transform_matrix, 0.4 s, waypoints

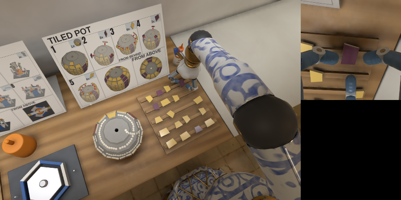R 626 -31 34, 0 -1 -100, -40 -91 1, 40, tips 0 -28 133, 25 14 133, -24 14 133. Base. Camera 355 304 713, 34 -22 -91, -44 -90 5
matrix: 0.915 -0.405 0.003 0.626 -0.404 -0.914 -0.015 -0.031 0.009 0.012 -1.000 0.034; gripper: 0.040; thumb: 0.000 -0.028 0.133; index: 0.025 0.014 0.133; middle: -0.024 0.014 0.133
base: 0.000 0.000 0.000

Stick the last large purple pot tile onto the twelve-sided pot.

matrix: 0.994 -0.112 0.002 0.629 -0.112 -0.994 -0.015 -0.035 0.004 0.014 -1.000 0.051; gripper: 0.041; middle: -0.025 0.014 0.133
